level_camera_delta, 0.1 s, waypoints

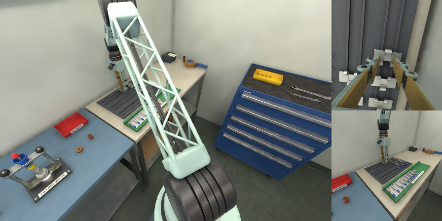R -354 676 983, 0 100 0, -82 0 57, 41. Camera 726, 0 70 72, 100 0 0

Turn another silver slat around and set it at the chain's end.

R508479497500500500490
